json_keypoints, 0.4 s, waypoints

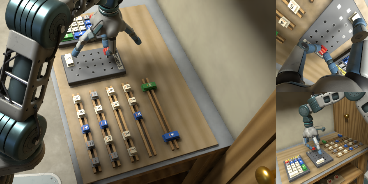R 457 385 82, 0 -1 -100, -23 97 0, 14, tips 0 -17 157, 108 0 150, 0 17 156, -109 0 150. Camera 406 -337 865, 14 56 -82, 99 -10 10
{"arm": {"points": [457.0, 385.3, 201.8, 460.8, 367.9, 81.9, 452.7, 401.4, 81.7], "thumb": [0.0, -17.0, 157.1], "index": [107.5, 0.0, 150.4], "middle": [0.0, 16.5, 156.4], "ring": [-109.0, 0.0, 149.9]}}

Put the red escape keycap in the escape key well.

{"arm": {"points": [453.8, 414.5, 187.4, 456.1, 403.9, 67.5, 451.2, 423.8, 67.4], "thumb": [0.0, -14.6, 156.2], "index": [107.9, 0.0, 150.3], "middle": [0.0, 12.8, 154.8], "ring": [-109.5, 0.0, 149.4]}}
